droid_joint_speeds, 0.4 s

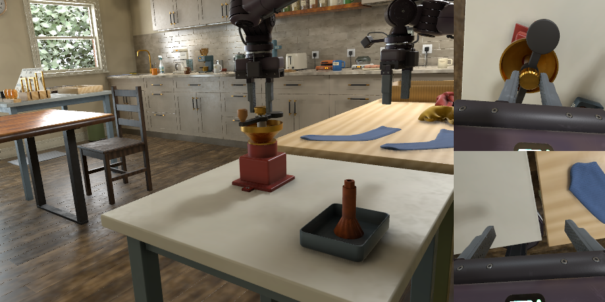R joints -4 -7 -1 107 -31 -104 30, 416 -153 997, 0 0 -100, 0 -100 0, 110. L joints 56 2 -20 26 -62 -71 0, 635 134 996, 0 0 -100, -94 -34 0, 31. Torso joints 944. Base. Camera 21 873 1127, 69 -68 -24, -71 -70 -6

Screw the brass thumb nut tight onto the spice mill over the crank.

[0.00, 0.00, 0.00, 0.00, 0.00, 0.00, 0.00, 0.00, 0.21, 0.01, -0.45, -0.26, -0.19, 0.44, -1.85, 0.81, 0.000, 0.000, 0.000, 0.000]
